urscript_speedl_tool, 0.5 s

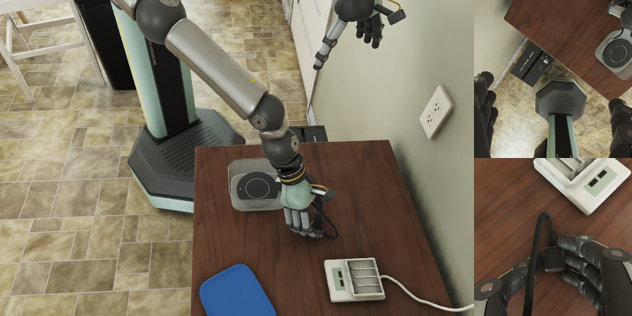R 182 785 387, 40 84 -36, -62 -4 -79, 22, tips 0 -19 144, 23 15 145, 0 20 147, -23 17 146. L 230 488 654, 0 100 0, -81 0 -59, 126, tips 0 76 145, 23 -74 147, 0 -74 147, -23 -74 147. Camera 813, 0 80 60, 100 0 0

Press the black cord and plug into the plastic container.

speedl(in_tool([0.016, 0.004, -0.030, 0.00, 0.00, 0.04]), a=5) # right
rq_move(242) # right
set_thumb([0.000, 0.011, -0.003]) # right
set_index([0.000, -0.006, 0.000]) # right
set_middle([0.000, -0.005, -0.001]) # right
set_ring([0.000, -0.006, -0.002]) # right
speedl(in_tool([0.000, -0.001, 0.000, 0.00, 0.00, 0.00]), a=5) # left
rq_move(0) # left
set_thumb([0.000, 0.000, 0.000]) # left
set_index([0.000, 0.000, 0.000]) # left
set_middle([0.000, 0.000, 0.000]) # left
set_ring([0.000, 0.000, 0.000]) # left
